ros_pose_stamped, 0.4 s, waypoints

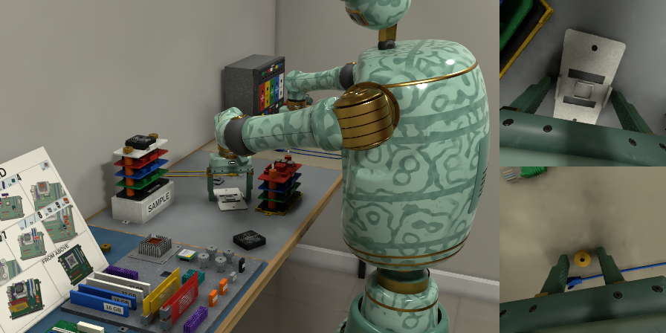R 493 -642 16, 1 1 -100, -100 1 -1, 44. L 505 -99 15, 1 0 -100, 83 55 1, 96. Base. Camera -159 1404 698, 35 -87 -34, -93 -38 1
right_pose: {position: {x: 0.4932, y: -0.6419, z: 0.0158}, orientation: {x: -0.702, y: 0.712, z: 0.001, w: 0.007}}
right_gripper: {position: 0.0445}
left_pose: {position: {x: 0.5050, y: -0.0990, z: 0.0146}, orientation: {x: 0.473, y: 0.881, z: 0.004, w: 0.004}}
left_gripper: {position: 0.0963}
base: {forward: 0.0000, left: 0.0000, turn_left: 0.000}

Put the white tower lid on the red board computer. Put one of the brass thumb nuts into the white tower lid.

right_pose: {position: {x: 0.4933, y: -0.6420, z: 0.0158}, orientation: {x: -0.703, y: 0.711, z: 0.003, w: 0.002}}
right_gripper: {position: 0.0195}
left_pose: {position: {x: 0.5052, y: -0.0990, z: 0.0146}, orientation: {x: 0.477, y: 0.879, z: 0.002, w: 0.003}}
left_gripper: {position: 0.0703}
base: {forward: -0.0001, left: 0.0003, turn_left: 0.000}
